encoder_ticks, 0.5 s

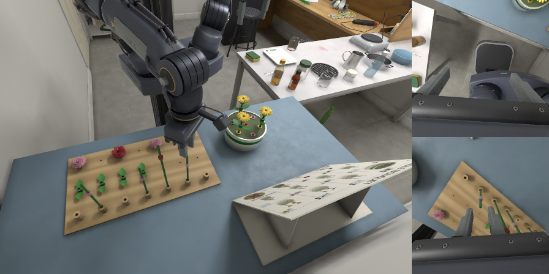R joints 14 44 20 61 -34 79 -21, 594 -292 211, 0 0 -100, 48 -87 0, 26. L joints -32 -8 -6 110 -19 87 28, 296 192 351, 0 0 -100, 0 -100 0, 110. Torso joints 575. Camera 863 -456 632, -49 41 -76, 59 81 6
2204,2549,2272,2746,1659,2943,1813,26,1685,1957,1974,3304,1832,3036,2369,110,575

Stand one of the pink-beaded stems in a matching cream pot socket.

2206,2553,2273,2739,1659,2948,1801,26,1685,1957,1974,3304,1832,3036,2369,110,575
